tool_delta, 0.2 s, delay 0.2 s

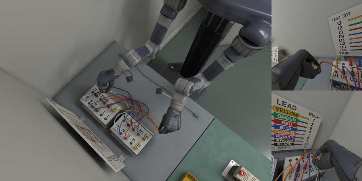R -208 869 310, -27 88 -39, -93 -34 -14, 0, tips 15 36 124, 16 56 126, 6 45 63, -10 43 56, -22 41 51. L 79 869 108, -37 88 -30, 6 34 94, 0, tips 15 -37 125, 16 -59 126, 7 -45 62, -10 -43 56, -22 -41 51. Base. Camera 1082, -4 94 34, 100 5 0

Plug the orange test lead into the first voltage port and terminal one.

R550518531517525516500t505534483i507466481m500500500r500500500l500500501 L525475524483525484500t503483494i503517494m500501501r500500500l500500500 B500500500
